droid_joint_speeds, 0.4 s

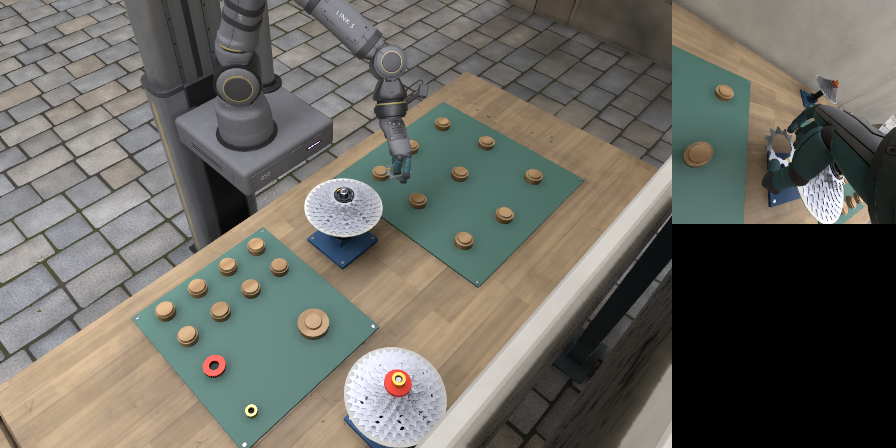R joints -52 7 -28 119 -43 44 90, 458 92 137, 0 0 -100, 81 -59 0, 30, tips 13 12 91, 13 70 91, 5 38 56. Torso joints 503. Base. Camera 915 -550 892, -45 46 -77, 70 71 1

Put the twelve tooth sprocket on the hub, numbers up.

[0.20, -0.34, -0.15, 0.05, -0.06, 0.39, 0.09, 0.82, 0.000, 0.000, 0.000, 0.000, 0.000, 0.000, 0.000, 0.000, 0.000, 0.000, 0.000, 0.000, 0.000]
